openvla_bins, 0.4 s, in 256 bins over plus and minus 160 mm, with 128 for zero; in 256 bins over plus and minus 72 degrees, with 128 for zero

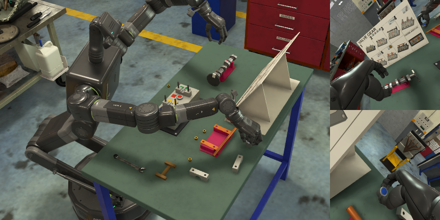R 349 126 1686, 7 74 67, 95 16 -27, 22, tips 15 28 124, 24 64 125, 6 65 125, -10 40 60, -21 40 54. L 241 -333 1935, 7 74 66, -89 -26 38, 35, tips 14 -22 124, 24 -71 125, 7 -72 125, -10 -40 66, -21 -39 60. Camera 2119, -7 -74 -67

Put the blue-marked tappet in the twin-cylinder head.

117 114 121 128 129 128 19 128 128 128 128 128 128 128 128 128 128 129 126 128 129 126 128 128 128 128 128 128 93 128 128 128 128 128 128 128 128 128 128 128 128 128 128 128
